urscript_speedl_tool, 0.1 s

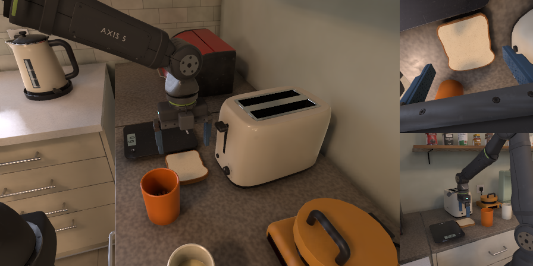R -38 389 476, 0 100 0, 96 0 28, 110. Camera 471, 0 59 80, 100 -1 0

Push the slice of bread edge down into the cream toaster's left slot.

speedl(in_tool([-0.002, 0.000, 0.043, 0.00, 0.00, 0.00]), a=5)
rq_move(0)
